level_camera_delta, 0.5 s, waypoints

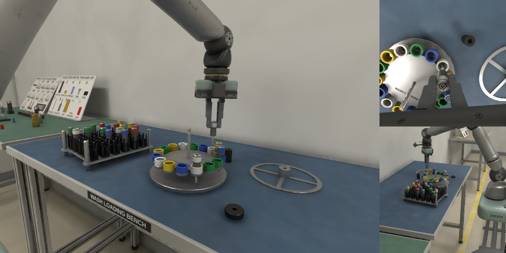R 72 107 557, 0 100 0, 100 0 9, 18. Camera 243, 1 21 98, 100 -3 0

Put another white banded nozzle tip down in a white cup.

R500537500500500500482
